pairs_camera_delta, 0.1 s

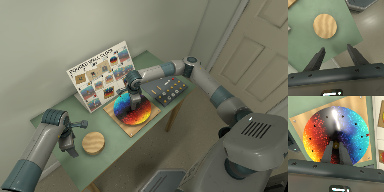R -71 64 1106, -8 58 81, -33 -78 53, 22. L -327 232 820, -8 58 81, 36 78 -52, 80. Base. Camera 980, 8 -58 -81

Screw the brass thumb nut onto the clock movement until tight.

R: position x=+1 y=-1 z=+0 rotation rx=-2.7 ry=+19.2 rz=+26.7 grip=-12 | L: position x=+0 y=+0 z=+0 | base forward=+0 left=+0 turn_left=+0.0
